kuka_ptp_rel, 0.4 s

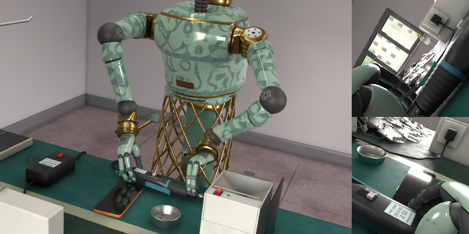R joints 95 -1 22 95 -6 41 10, 426 -2 22, 3 47 -88, 100 0 4, 32, tips 13 17 104, 17 62 105, 3 62 105. L joints 60 34 53 103 -28 90 -57, 425 163 24, 59 17 -79, -80 1 -60, 20, tips 12 -22 104, 16 -55 106, 4 -55 105. Torso joints 679. Camera 1486 514 628, -87 -34 -34, -39 91 9

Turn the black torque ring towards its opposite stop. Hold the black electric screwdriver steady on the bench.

R: PTP_REL {A1 0.01, A2 -0.01, A3 0.00, A4 0.06, A5 0.01, A6 0.06, A7 -0.01}
R: GRIP(17.8)
L: PTP_REL {A1 0.32, A2 0.40, A3 -0.12, A4 0.96, A5 -0.01, A6 0.40, A7 -0.28}
L: GRIP(23.4)
L: SET_thumb({thumb_x -2.4, thumb_y 25.2, thumb_z 7.4})
L: SET_index({index_x -0.3, index_y -20.7, index_z 7.0})
L: SET_middle({middle_x -0.3, middle_y -10.7, middle_z 3.5})
